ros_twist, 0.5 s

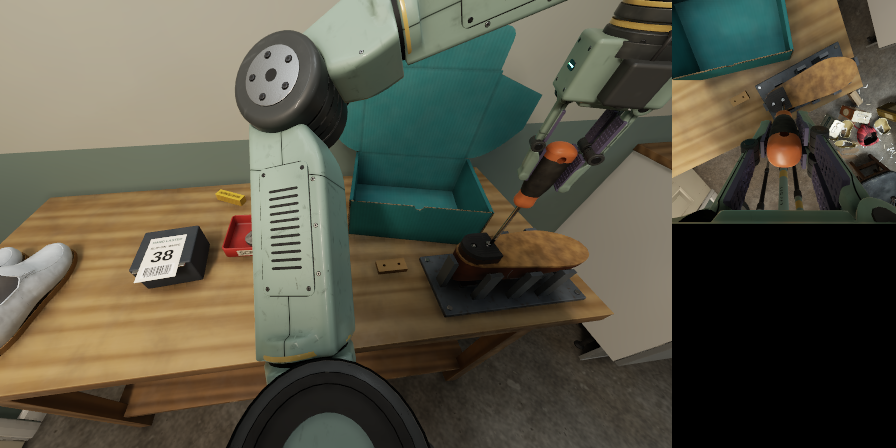R 501 -313 311, 3 -3 -100, -41 -91 1, 31. Base. Head -4 46. Camera 236 -6 498, 69 -5 -72, -7 -100 0

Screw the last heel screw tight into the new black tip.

twist: {linear: {x: 0.003, y: 0.000, z: 0.001}, angular: {x: -0.03, y: 0.04, z: 1.26}}
gripper: {position: 0.022}
cmd_vel: {linear: {x: 0.000, y: 0.000}, angular: {z: 0.000}}
head: {pan: 0.00, tilt: 0.00}
